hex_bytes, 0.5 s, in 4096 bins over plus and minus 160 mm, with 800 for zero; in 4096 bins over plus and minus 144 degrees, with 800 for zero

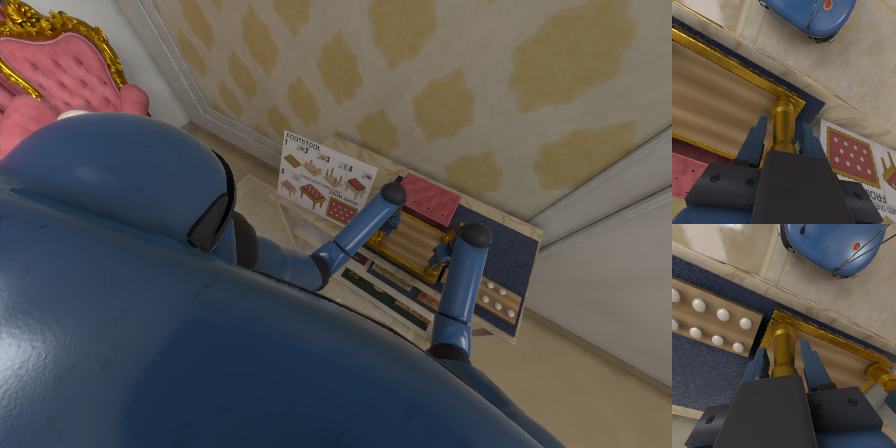R 361 750 257, 0 100 0, -100 0 -1, 46. L 166 751 389, 0 100 0, -96 0 27, 46. Base. Camera 881, 0 87 48, 100 0 0

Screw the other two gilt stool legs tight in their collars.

7FB7FA63D82D7E74BB8327E77EA6258327EE4BD823800800800
